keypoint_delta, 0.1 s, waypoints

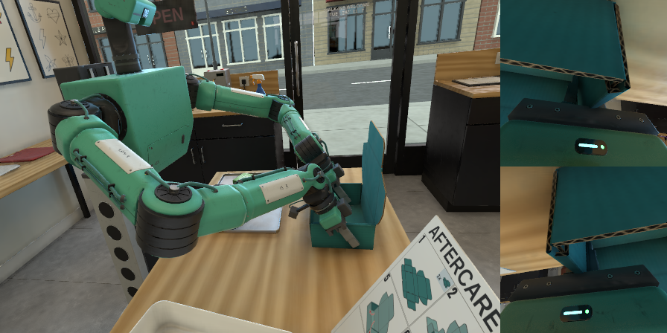R 217 498 638, 54 83 -11, 21 -1 98, 9. L 264 498 858, 54 83 -12, 21 0 98, 19. Base. Camera 525, -4 38 92, 99 11 0

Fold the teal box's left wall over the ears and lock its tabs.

R498508499506496501505496492 L501517504499497481507497518 B500500500
